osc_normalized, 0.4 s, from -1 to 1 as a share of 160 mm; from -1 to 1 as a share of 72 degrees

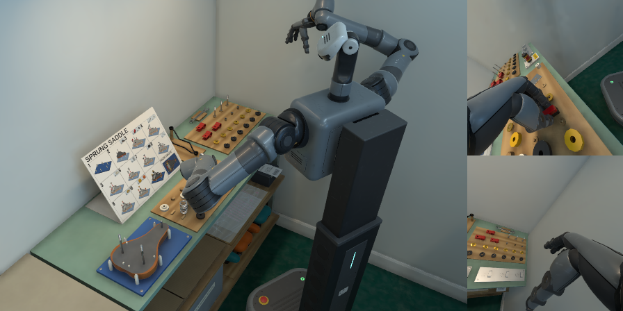R 551 -254 498, 0 0 -100, 100 0 0, 96, tips 17 -13 122, 29 106 123, 6 107 125, -18 107 121. L 380 275 31, 0 0 -100, -47 88 0, 10, tips 17 -32 124, 24 -58 126, 6 -59 125, -13 -40 67. Base. Camera -789 953 1287, 65 -44 -62, -54 -84 3

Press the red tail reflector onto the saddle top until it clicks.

[0.000, 0.000, 0.000, 0.000, 0.000, 0.000, -1.00, 0.000, 0.000, 0.000, 0.000, 0.000, 0.000, 0.000, 0.000, 0.000, 0.000, 0.000, 0.000, 0.000, 0.000, 0.000, 0.000, 0.000, 0.000, 1.00, 0.028, -0.203, -0.099, -0.004, 0.097, -0.049, 0.000, 0.071, -0.051, 0.000, 0.000, -0.019, 0.000, 0.000, 0.000]
